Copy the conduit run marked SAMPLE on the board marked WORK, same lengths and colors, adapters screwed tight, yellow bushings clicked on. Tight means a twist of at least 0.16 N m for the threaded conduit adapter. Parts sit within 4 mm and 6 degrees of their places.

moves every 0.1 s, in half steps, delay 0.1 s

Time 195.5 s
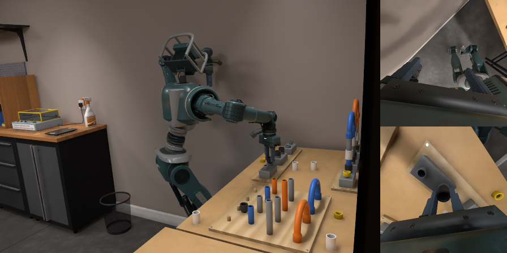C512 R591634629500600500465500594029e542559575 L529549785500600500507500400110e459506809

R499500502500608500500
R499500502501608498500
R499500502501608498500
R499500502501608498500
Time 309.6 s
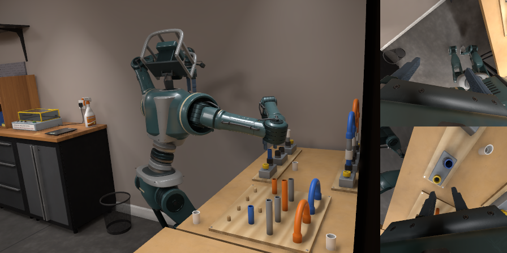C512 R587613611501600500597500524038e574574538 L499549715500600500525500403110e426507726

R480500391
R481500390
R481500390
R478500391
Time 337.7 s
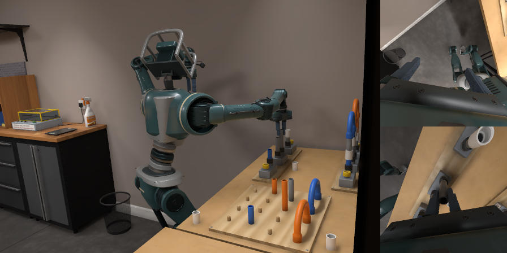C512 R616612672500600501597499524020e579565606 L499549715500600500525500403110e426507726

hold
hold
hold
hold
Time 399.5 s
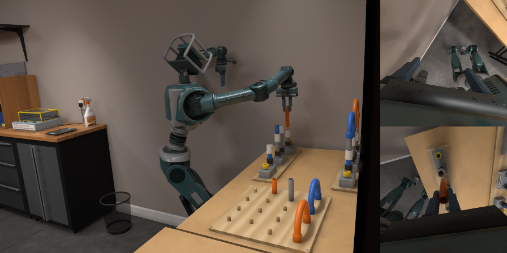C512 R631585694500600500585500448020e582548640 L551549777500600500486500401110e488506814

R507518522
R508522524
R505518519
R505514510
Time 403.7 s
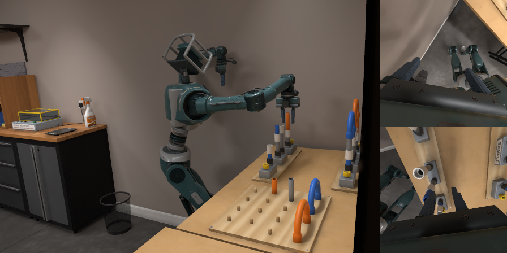C512 R620593651501600501586500448038e569554600 L551549777500600500486500401110e488506814

R471524392
R470522394
R470524394
R470524394
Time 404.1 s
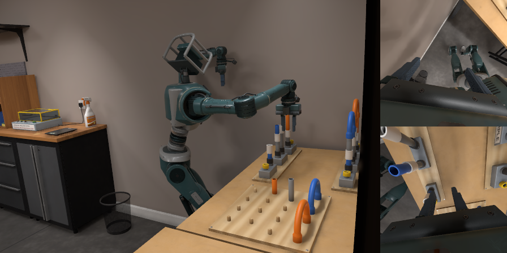C512 R614598628500600501586500448038e556557585 L551549777500600500486500401110e488506814

R472524395
R472522395
R471522392
R471524392
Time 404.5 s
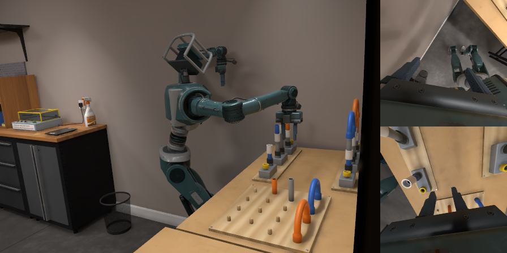C512 R608603606500600501586500448038e542559576 L551549777500600500486500401110e488506814

R470524394
R470524394
R470522394
R470524394
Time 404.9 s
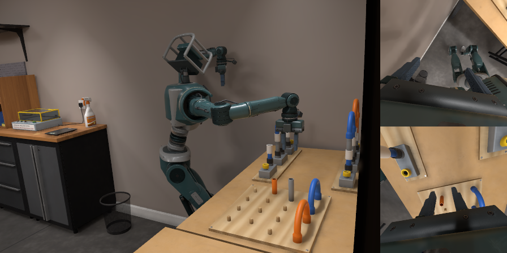C512 R602608584500600501586500448038e529560571 L551549777500600500486500401110e488506814

R470524394
R470524394
R473526399
R475532411499500502500
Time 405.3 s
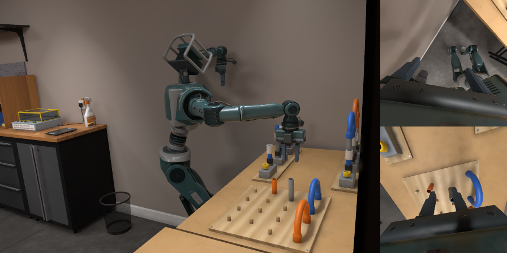C512 R596613561500600501585500448038e522560569 L551549777500600500486500401110e488506814

R480534430
R489530457
R495522479
R498512493498500499500
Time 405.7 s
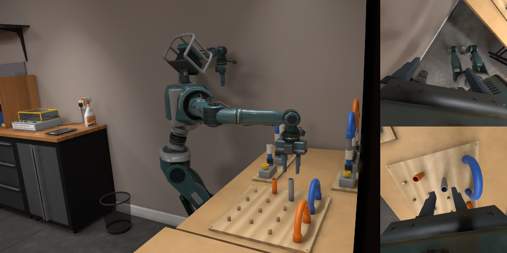C512 R593620548500600501586501448038e521560568 L551549777500600500486500401110e488506814

hold
R500502500
hold
hold
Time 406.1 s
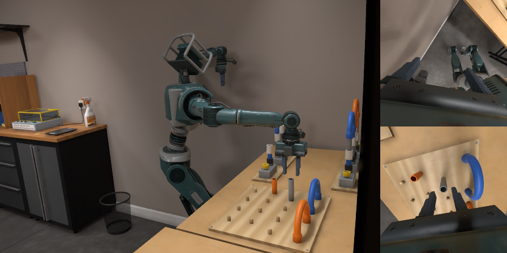C512 R593621548500600500586500448038e520560568 L551549777500600500486500401110e488506814

hold
R499518502
R497538501
R498548499
R500548500498500499500
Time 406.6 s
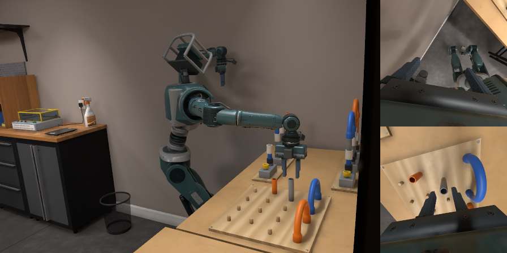C512 R593625548500600500585500448038e521561568 L551549777500600500486500401110e488506814

R500538500
R500526500
hold
hold
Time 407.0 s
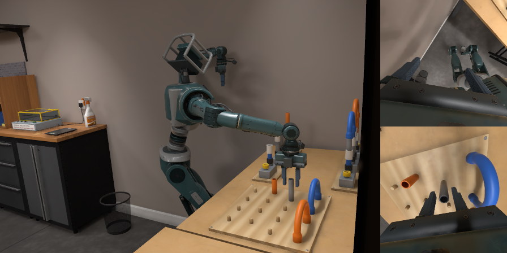C512 R593633548500600500585500448038e522562569 L551549777500600500486500401110e488506814

R500500500
hold
R500500500500500500462
hold
hold
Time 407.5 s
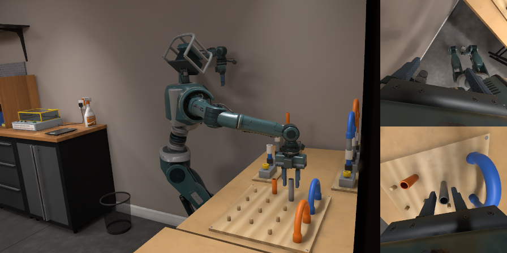C512 R593634548500600500585500448033e522562569 L551549777500600500486500401110e488506814

hold
hold
hold
R500496500
R500474500
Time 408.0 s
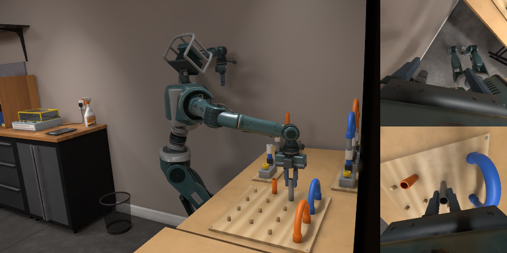C512 R593634548500600500585500448020e522562569 L551549777500600500486500401110e488506814

R500448504502500501500
R499432523
R499426547
R499434568
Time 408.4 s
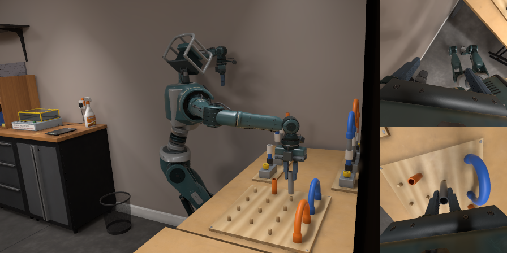C512 R593624550500600501585500448020e520560568 L551549777500600500486500401110e488506814

R499448585
R498458594
R497460595
R499460596
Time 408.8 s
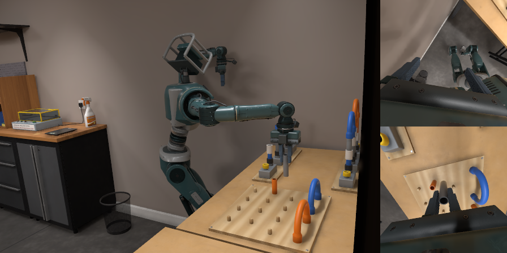C512 R592612566500600500586500448020e516559568 L551549777500600500486500401110e488506814

R501458597
R499458596
R497460595
R499460596
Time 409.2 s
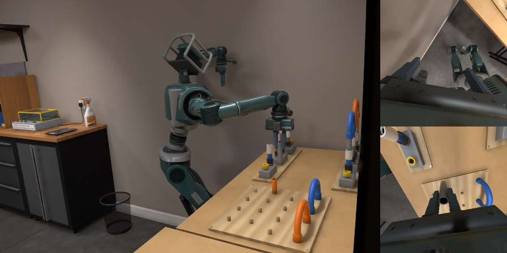C512 R591603586500600500586500448020e519559568 L551549777500600500486500401110e488506814

R500460594
R500460594e547492512 Le498500499
R498462594
R498466589
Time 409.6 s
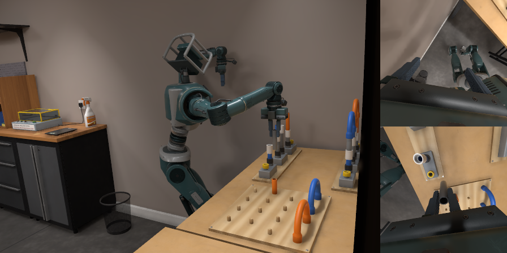C512 R591595606499600500586500448020e527559570 L551549777500600500486500401110e488506814

R499482581
R500498556
R499508530
R499510513
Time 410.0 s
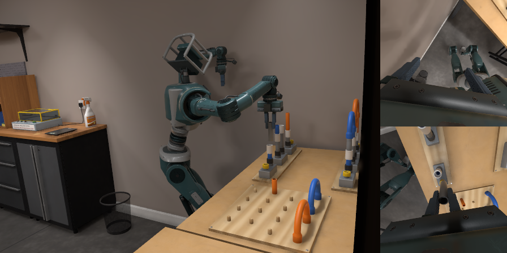C512 R590591622499600499586500448020e537557574 L551549777500600500486500401110e488506814

hold
hold
hold
hold
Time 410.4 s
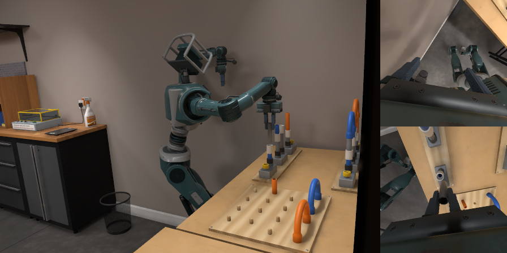C512 R590592624499600500586501448020e538557574 L551549777500600500486500401110e488506814

R500510511
R502518522
R503520525
R501516520501500498500
R499514513
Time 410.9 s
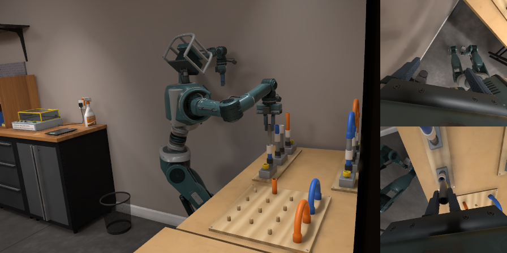C512 R591595627499600500586501448020e540558575 L551549777500600500486500401110e488506814

R500512506
R501516503
R499520502
R500514500
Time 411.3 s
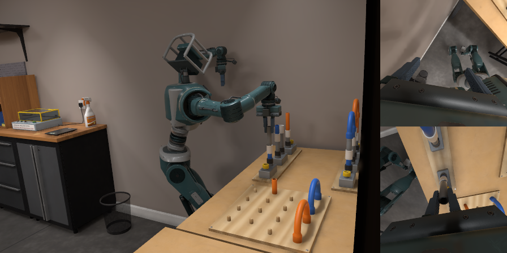C512 R591598629500600500586500448020e540559575 L551549777500600500486500401110e488506814

hold
hold
hold
R500510500
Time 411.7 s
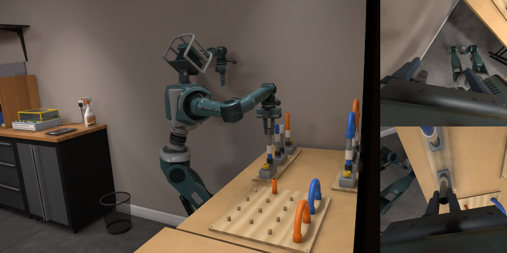C512 R591600629500600500586500448020e540559575 L551549777500600500486500401110e488506814

R500518500
R500520500
R500514500
hold
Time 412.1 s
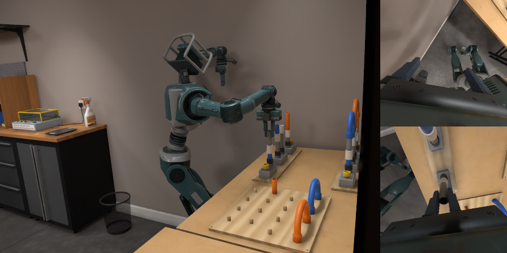C512 R591603629500600500586500448020e540560575 L551549777500600500486500401110e488506814

hold
hold
R500500500
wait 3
R500500500500500500518
hold
